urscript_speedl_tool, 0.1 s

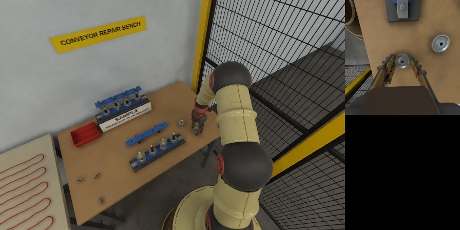R 163 912 592, 0 100 -1, -54 0 84, 47. Base. Camera 938, 0 79 62, 100 0 0

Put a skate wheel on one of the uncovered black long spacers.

speedl(in_tool([0.000, 0.000, 0.000, 0.00, 0.00, 0.00]), a=5)
rq_move(183)
set_base([0.000, 0.000, 0.00])
